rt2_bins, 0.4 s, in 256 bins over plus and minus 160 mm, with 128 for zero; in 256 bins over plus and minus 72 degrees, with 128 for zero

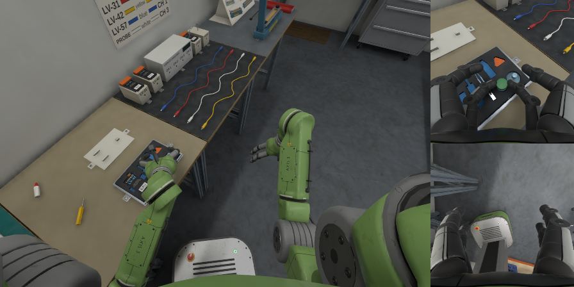R 430 -267 -3, 9 2 -100, -25 -97 -4, 126, tips 18 -74 147, 18 74 147, -18 74 147, -18 -74 147. L 451 159 63, 77 21 -60, 26 -97 0, 63, tips 18 39 141, 18 -39 140, -18 -16 148, -18 16 148. Base. Camera 101 -7 665, 54 -6 -84, -10 -99 0

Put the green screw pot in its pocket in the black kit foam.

0 128 128 128 128 128 128 0 128 128 128 128 128 128 128 128 128 128 128 128 127 128 125 128 128 128 127 128 128 128 128 128 128 128 128 128 128 128 128 128 128 128
